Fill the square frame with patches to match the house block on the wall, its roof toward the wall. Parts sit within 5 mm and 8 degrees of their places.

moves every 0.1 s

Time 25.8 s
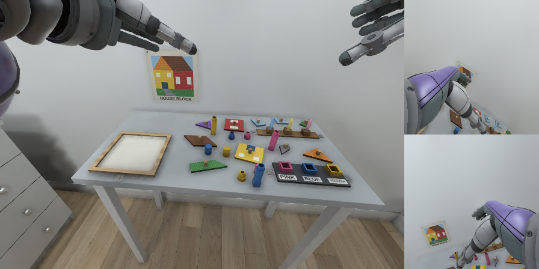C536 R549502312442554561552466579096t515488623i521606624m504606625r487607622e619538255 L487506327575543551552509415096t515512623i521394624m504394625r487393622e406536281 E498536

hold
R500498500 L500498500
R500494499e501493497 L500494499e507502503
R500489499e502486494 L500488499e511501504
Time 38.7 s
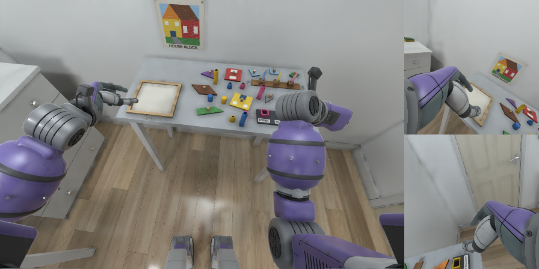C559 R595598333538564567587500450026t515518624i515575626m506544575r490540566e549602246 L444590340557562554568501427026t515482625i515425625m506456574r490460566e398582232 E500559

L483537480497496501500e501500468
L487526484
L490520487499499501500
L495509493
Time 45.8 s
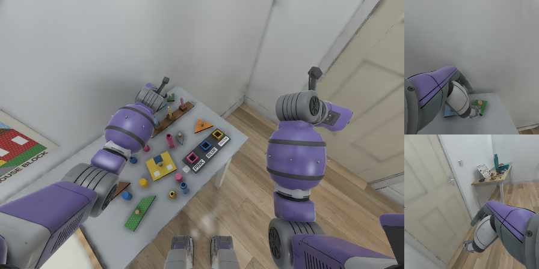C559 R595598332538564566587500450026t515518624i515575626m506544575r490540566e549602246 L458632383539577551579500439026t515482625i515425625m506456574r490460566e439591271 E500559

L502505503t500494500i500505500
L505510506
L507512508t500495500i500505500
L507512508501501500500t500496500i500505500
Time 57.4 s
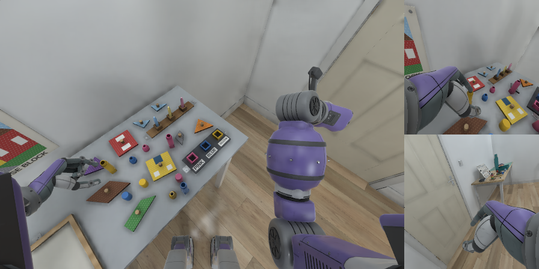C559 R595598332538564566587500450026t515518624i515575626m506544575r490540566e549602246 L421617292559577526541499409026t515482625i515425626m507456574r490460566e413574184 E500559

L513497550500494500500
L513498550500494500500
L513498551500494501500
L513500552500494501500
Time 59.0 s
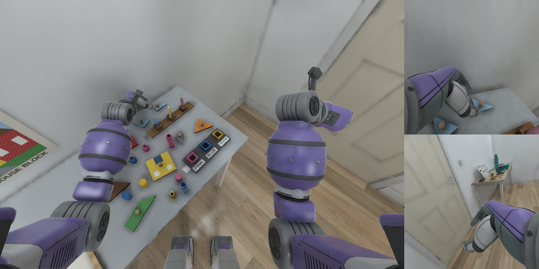C559 R595598332538564566587500450026t515518624i515575626m506544575r490540566e549602246 L443631369546577545570499429026t515482625i515425626m507456574r490460566e436598255 E500559

L500503501e494498501
Le495500499
hold
hold
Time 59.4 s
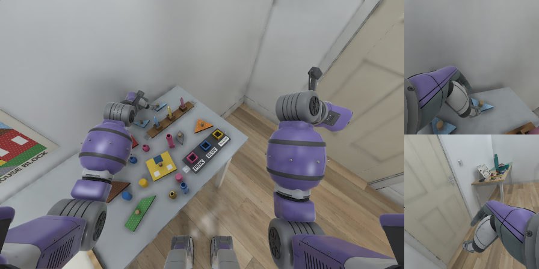C559 R595598332538564566587500450026t515518624i515575626m506544575r490540566e549602246 L444632370546577545571499429026t515482625i515425626m507456574r490460566e434597255 E500559

hold
L503505503t500493500i500505500
L507509505
L510511507501500500500t500493500i500505500e504498507
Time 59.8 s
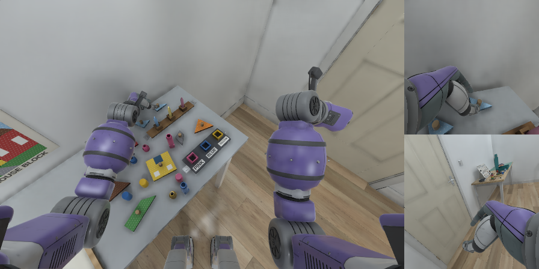C559 R595598332538564566587500450026t515518624i515575626m506544575r490540566e549602246 L446635371546577545571500429018t515476625i515429626m507456574r490460566e435597256 E500559

L510512507t500494500i500506500e500497508
L506511506t500494500i500506500e501497507
L504508504t500494500i500506500e503499505
L503504503t500495500i500506500e503499503
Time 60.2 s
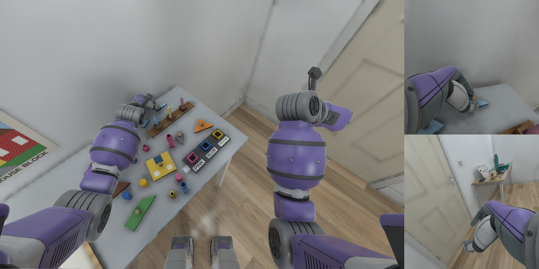C559 R595598332538564566587500450026t515518624i515575626m506544575r490540566e549602246 L448639374546576546571500429008t515469625i515436626m507456574r490460566e436596259 E500559

L502503502t500494500i501506500
L501501501t500494500i501506500
Lt500494500i501506500
Lt500496498i500505498m500500499
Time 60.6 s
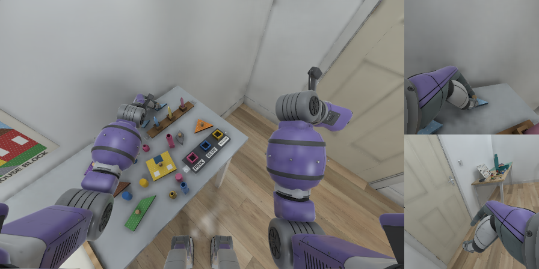C559 R595598332538564566587500450026t515518624i515575626m506544575r490540566e549602246 L449640374546576546571500429002t515465626i516441627m507456574r490460566e437596260 E500559

Lt500495498i500505498m500500497r500500498
Lr500500497
Lm500500497r500500497
L500499500m500500497r500500497
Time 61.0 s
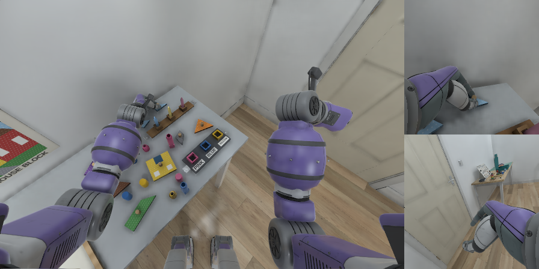C559 R595598332538564566587500450026t515518624i515575626m506544575r490540566e549602246 L449640374546576546571500429002t515465625i516441626m507456571r490460562e437596260 E500559

L500494500
L499488499
L496481494
L493477487
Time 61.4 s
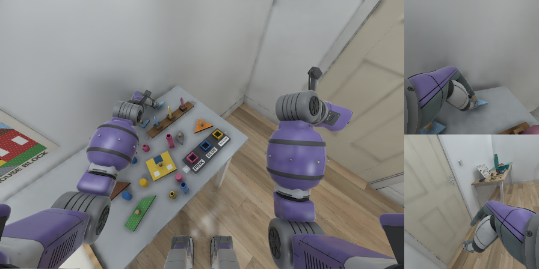C559 R595598332538564566587500450026t515518624i515575626m506544575r490540566e549602246 L448635373546576546571500429002t515465625i516441626m507456569r490460561e435596258 E500559

L487476475500501500500
L482478465500502500500
L478481460500507500500
L477483458500512500500e448486463
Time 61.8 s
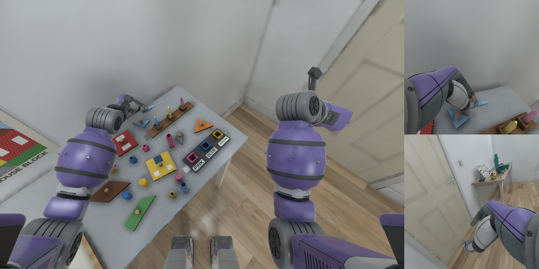C559 R595598332538564566587500450026t515518624i515575626m506544575r490540566e549602246 L441625359547577544568501426002t515465625i516441626m507456569r490460561e424597245 E500559

L476485456500516500500
L475487455500518499500
L476488456499518499500
L475489455499517500500
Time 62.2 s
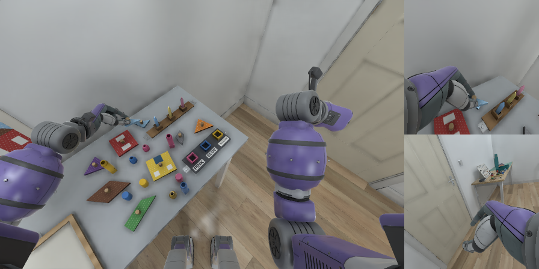C559 R595598332538564567587500450026t515518624i515575626m506544575r490540566e549602246 L431619339556577531548500412002t515465625i516441626m507456569r490460561e399583229 E500559

L475490455500517499500
L475491456500516499500
L478493462500514499500e463427494
L482496470500511500500e483457491
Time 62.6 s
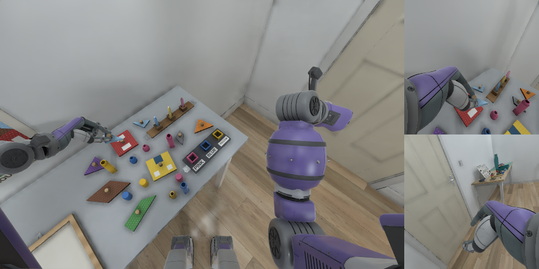C559 R595598332538564567587500450026t515518624i515575626m506544575r490540566e549602246 L420615318563577515524500403002t515465625i516441626m507456569r490460561e380553220 E500559

L482496471500510500500e502493476
L480496464500512500500e514514463
L477495457500514500500e518517463
L475496454500515500500e517512467
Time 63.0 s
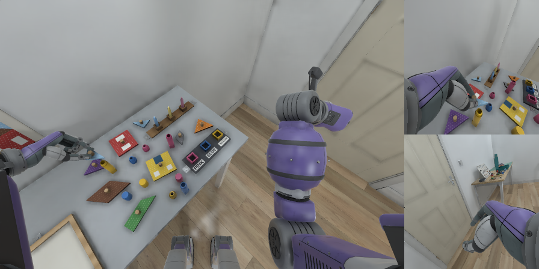C559 R595598332538564567587500450026t515518624i515575626m506544575r490540566e549602246 L411613301564577504506500400002t515465625i516441626m507456569r490460561e383554207 E500559

L475498455500515500500e513506476
L476500455500515500500
L476500455499516499500
L475503454499516500500
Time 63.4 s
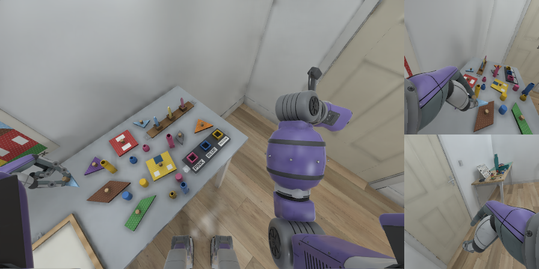C559 R595598333538564566587500450026t515518624i515575626m506544575r490540566e549602246 L401613281563577489483501401002t515465625i516441626m507456569r490460561e388556197 E500559

L475504454499516500500
L476505454499516500500e497492498
L476506456499517500500
L476509455499518500500
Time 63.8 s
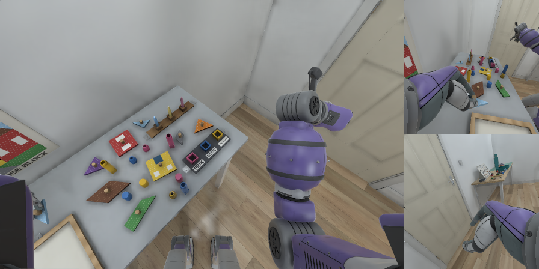C559 R595598332538564566587500450026t515518624i515575626m506544575r490540566e549602246 L390614260559577475460501408002t515465625i516441626m507456569r490460561e388554195 E500559

L477510456499518500500
L478513458499518501500
L479515460499519501500e490493514
L479519460498518500500e490494517
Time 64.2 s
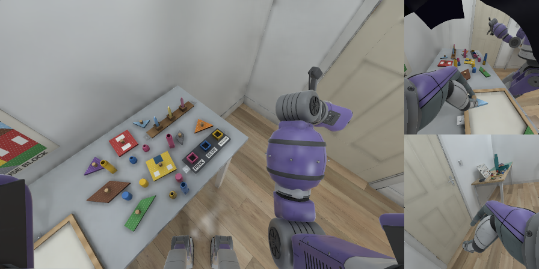C559 R595598332538564567587500450026t515518624i515575626m506544575r490540566e549602246 L381620242550577460437501422002t515465625i516441626m507456569r490460561e386552199 E500559

L479522460498516501500e491501518
L482525466499511501500e496507516
L486527473499506501500
L491525483499503501500
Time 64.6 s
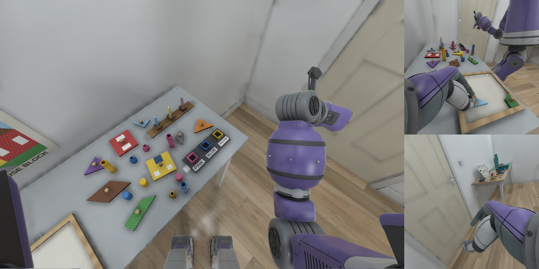C559 R595598333538564566587500450026t515518624i515575626m506544575r490540566e549602246 L374630229545577454428501431002t515465625i516441626m507456569r490460561e384555206 E500559

L495521491
L498512497
L500503500
hold
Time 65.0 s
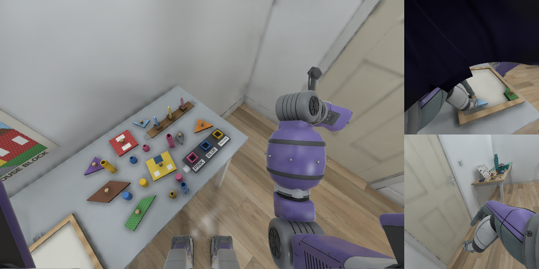C559 R595598333538564566587500450026t515518624i515575626m506544575r490540566e549602246 L373635227544576453427500432002t515465625i516441626m507456569r490460561e385559209 E500559

hold
hold
L498502501499500500500
L497505501
L498506501
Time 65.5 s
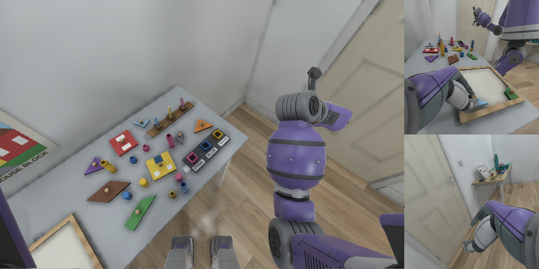C559 R595598333538564566587500450026t515518624i515575626m506544575r490540566e549602246 L372636227544576452427499432002t515465625i516441626m507456569r490460561e385560211 E500559

L499506500
L497504499
L494503500
L495502500
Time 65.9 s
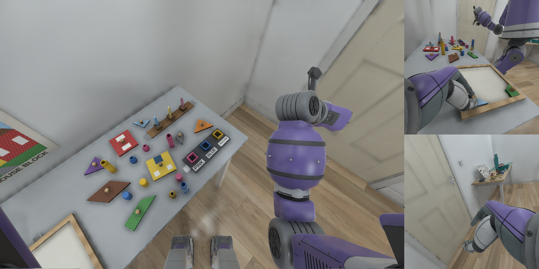C559 R595598333538564566587500450026t515518624i515575626m506544575r490540566e549602246 L371638227544576452427499432002t515465625i516441626m507456569r490460561e385562215 E500559

L498502500
hold
hold
hold
Lt500498499i500502499
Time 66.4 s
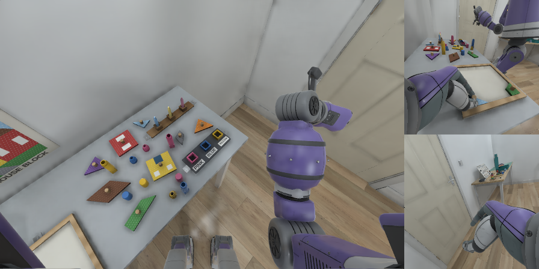C559 R595598333538564566587500450026t515518624i515575626m506544575r490540566e549602246 L370638227544576452427499432002t515465625i516441626m507456569r490460561e385563216 E500559

L500500500500499501500t500501500i500501500
L500500500501499501500i500499500
L500500500501500501500t500501500i500498500
L500500500501500501500t500502500i500497500
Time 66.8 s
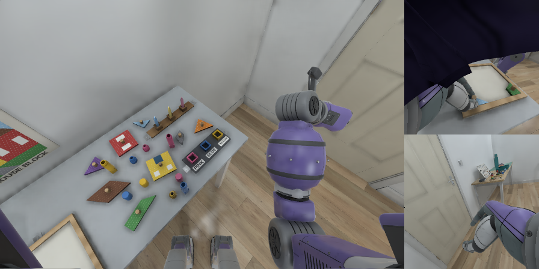C559 R595598333538564566587500450026t515518624i515575626m506544575r490540566e549602246 L370638227543577453427499431004t515466625i516440626m507456569r490460561e385562214 E500559

L500499500501500501500t500503500i499497500
L500495500500500499500t500508500i499493500m500500502r500500502
L501490501498500498500t500512500i499488500r500500503
L504486504498499498500t500512500i500489500m500500502r500500504
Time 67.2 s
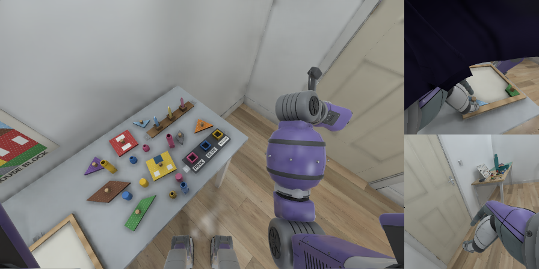C559 R595598333538564566587500450026t515518624i515575626m506544575r490540566e549602246 L371636227544576453427499431016t515474625i515432626m507456571r490460563e384561213 E500559

L509482507498497498500m499500502
L518479513498495498500r500500502
L526478518498494497500m500500502
L531477522498493497500e502484477
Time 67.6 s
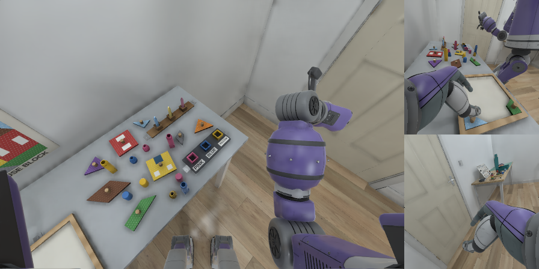C559 R595598333538564566587500450026t515518624i515575626m506544575r490540566e549602246 L378628232549574453431499427026t515482625i515425626m506456573r490460566e385555204 E500559

L533476525498493497500
L535477525498494497500
L535478525498494497500
L535480526498493497500
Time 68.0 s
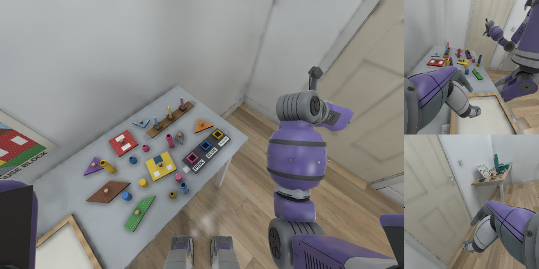C559 R595598332538564566587500450026t515518624i515575626m506544575r490540566e549602246 L393617243555570455438498422027t515482625i515425626m507456574r490460566e386549196 E500559

L535482526499493496500
L531487523499493496500e503500495
L528492520498493497500
L521497515498494497500
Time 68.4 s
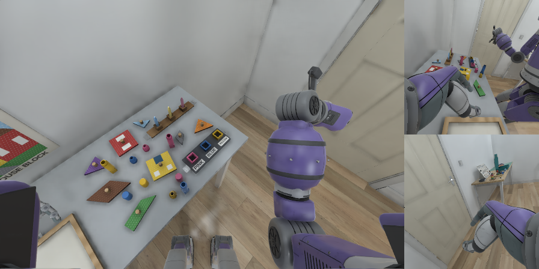C559 R595598333538564567587500450026t515518624i515575626m506544575r490540566e549602246 L407611254562566459446499416027t515482625i515425626m507456574r490460566e388550194 E500559

L514500511499495497500
L507500506500496498500
hold
L500500500
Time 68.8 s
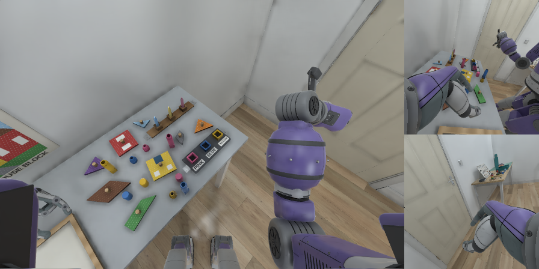C559 R595598333538564566587500450026t515518624i515575626m506544575r490540566e549602246 L411611257566564462450499413027t515482625i515425626m507456574r490460566e388551193 E500559

hold
B500500501
B499502506
B496505515
B493508527
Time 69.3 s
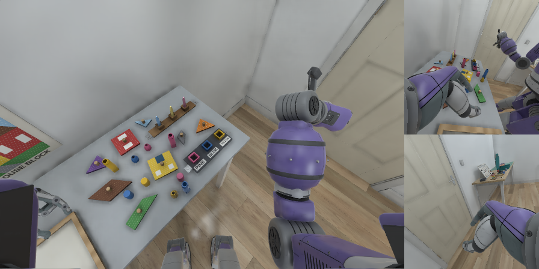C559 R595599333538564566587500450026t515518624i515575626m506544575r490540566e548602246 L411611257566564462451499413027t515482625i515425626m507456574r490460566e388551193 E500559

B491511539
B489513548
B486516557
B484518564
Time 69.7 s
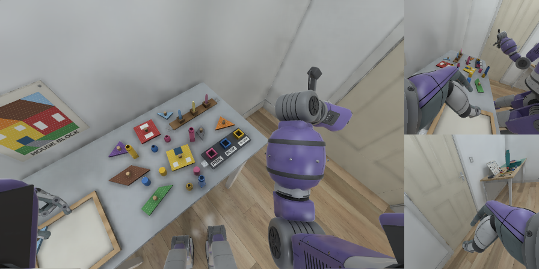C559 R595598333538564566587500450026t515518624i515575626m506544575r490540566e548602246 L411611257566564462451499413027t515482625i515425626m507456574r490460566e388551193 E500559

B483520570
B482521575
B481521578
B481521579
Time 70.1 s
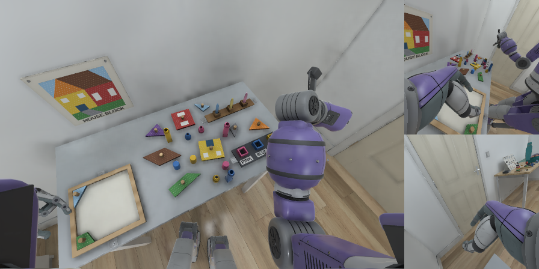C559 R595598333538564566587500450026t515518624i515575626m506544575r490540566e547602247 L411611257566564462451499413027t515482625i515425626m507456574r490460566e388551189 E500559

B481521579
B482521574
B483520570
B485518564
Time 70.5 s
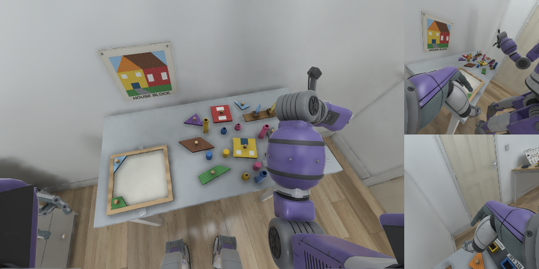C559 R595598333539564566587500450026t515518624i515575626m506544575r490540566e549602246 L411611257567564462451500413027t515482625i515425626m507456574r490460566e389551193 E500559

B486516559
B488514550
B491511539
B493508530
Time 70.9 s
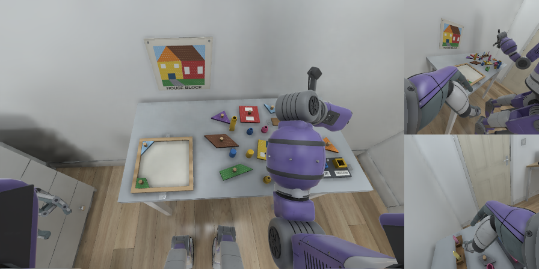C559 R595598333539564566587500450026t515518624i515575626m506544575r490540566e549602247 L411611257567564462451500413027t515482625i515425626m507456574r490460566e389551193 E500559

B496505518
B499502507
hold
hold
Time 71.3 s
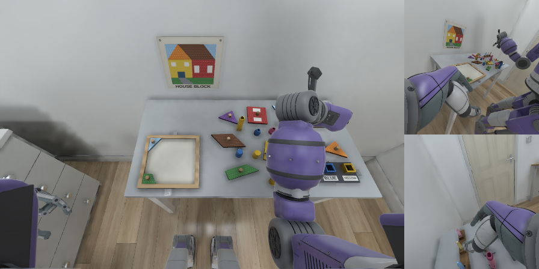C559 R595598333538564566587500450026t515518624i515575626m506544575r490540566e549602246 L411611257567564462451500413027t515482625i515425626m507456574r490460566e389551194 E500559

R498498504e503499505 B500500500
R495495509499500501500e507497512
R492498517498500501500e508495519
R489504524498500501500e502494522
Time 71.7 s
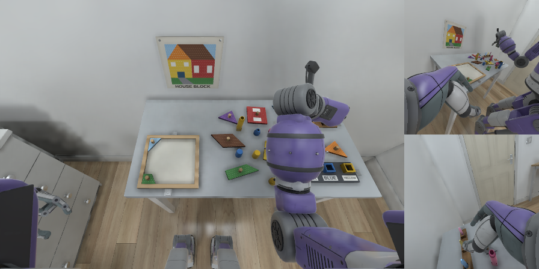C559 R593597337538565566587500450026t515518624i515575626m506544575r490540566e551601251 L411611257566564462451500413027t515482625i515425626m507456574r490460566e388551193 E500559

R485514529498500501500
R482522531498500501500
R481532528498500502500e500493519
R483538524498500502500e505494515
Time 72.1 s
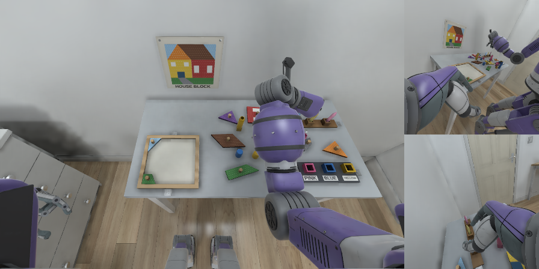C559 R585607349537568563586500450026t515518624i515575626m506544575r490540566e549597260 L411611257566564462451499413027t515482625i515425626m507456574r490460566e389551193 E500559

R488543520e507494514
R490545519498499501500e504494514
R496540517e500493515
R500534516499500502500
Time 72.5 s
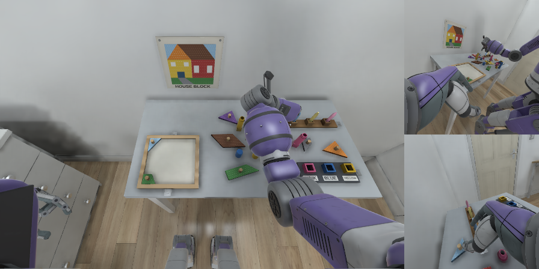C559 R581625358536570561586499450026t515518624i515575626m506544575r490540566e550595267 L411611257566564462451499413027t515482625i515425626m507456574r490460566e388551193 E500559

R504525514
R505518510
R503509505
hold
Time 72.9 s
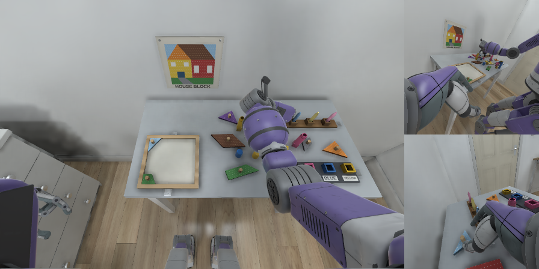C559 R583633362536571561586500450026t515518624i515575626m506544575r490540566e550592272 L411611257566564462451499413027t515482625i515425626m507456574r490460566e388551193 E500559

hold
hold
R500500500
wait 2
R502504504t500505500i500495500
R504508508
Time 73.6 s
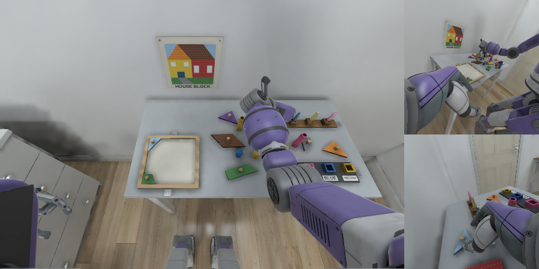C559 R583634363535571561586500450025t515519624i515574626m506544575r490540566e550591273 L411611257566564462451499413027t515482625i515425626m507456574r490460566e388551193 E500559

R505510510500499500500t500505500i500494500
R505511510t500504500i500494500
R505510508t500504500i500494500
R503507506t500504500i500494500
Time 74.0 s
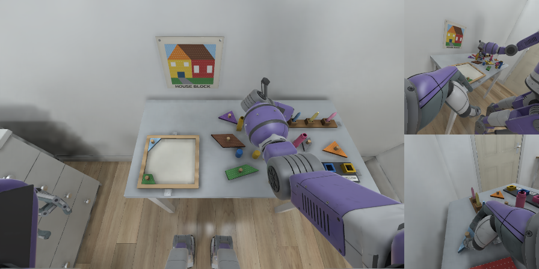C559 R585639367535571561587500450015t515525625i515567626m506544575r490540566e550587278 L411611257566564462451499413027t515482625i515425626m507456574r490460566e388551193 E500559

R502504504t500504500i500494500
R501502502t499505500i500494500
R501501501t500505500i501494500
Rt500505500i501494500
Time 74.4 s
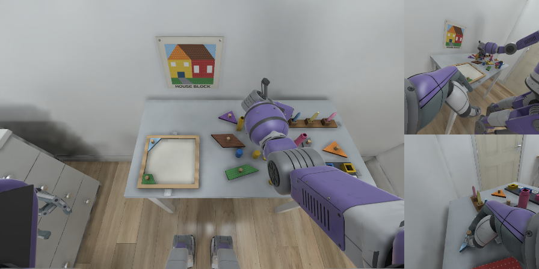C559 R586640368535571561587500450006t515531625i516559626m506544575r490540566e550586280 L411611257566564462451499413027t515482625i515425626m507456574r490460566e388551193 E500559

Rt500505500i501494500
Rt500501499i500496499
Rt500505498i500494497m500500498r500500498
Rm500500497r500500497
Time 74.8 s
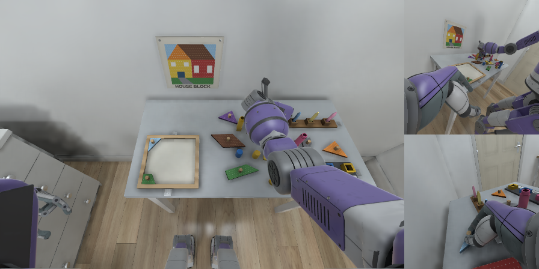C559 R586640368535571561587500450003t515532624i516556626m506544574r490540566e550586280 L411611257566564462451499413027t515482625i515425626m507456574r490460566e388551193 E500559

R500499500t501507499i501495499m500500497r500500497
R500494500m500500497r500500497
R499489500
R496488500500496499500t500505499m500500497r500501498
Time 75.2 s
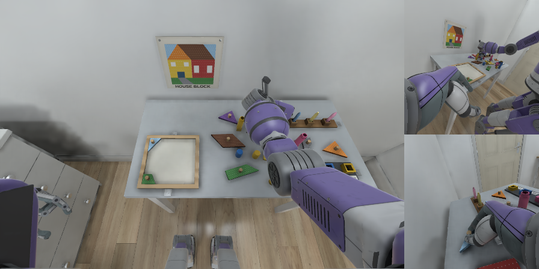C559 R586637368535571561587500450002t515533625i516557626m506544570r490540562e550587279 L411611257566564462451499413027t515482625i515425626m507456574r490460566e388551193 E500559

R493489501500491499500
R490491500500486500500
R488492500500483500500
R487493499500482500500e517512476
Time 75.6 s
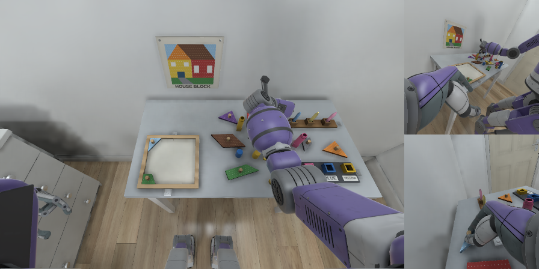C559 R581633368523571567595500468003t515533625i516556626m506544568r490541561e553592271 L411611257566564462451499413027t515482625i515425626m507456574r490460566e388551193 E500559

R486493500500481500500e520510478
R484494499500481500500e517509479
R483494498500482500500
R482492498500482500500
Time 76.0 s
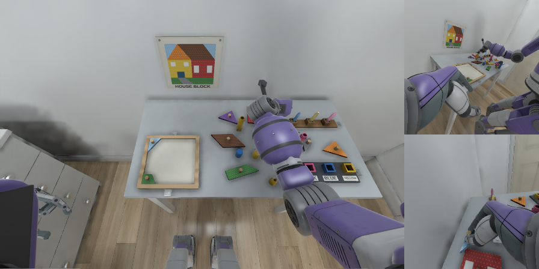C559 R574630368504571570600499495003t515533625i516556626m506544568r490541561e560596262 L411611257566564462451499413027t515482625i515425626m507456574r490460566e388551193 E500559

R480492498500481500500
R479492497500481501500
R478492496500481501500
R476492495500481500500
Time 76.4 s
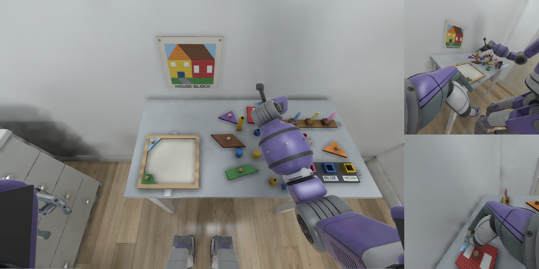C559 R564627367484571568597500523003t515533625i516556626m506544568r490541561e566597255 L411611257566564462451499413027t515482625i515425626m507456574r490460566e388551193 E500559

R476492495500481500500e519497491
R475492494500481500500e520496493
R474492493500481500500e518495494
R473493493500482501500e517495495
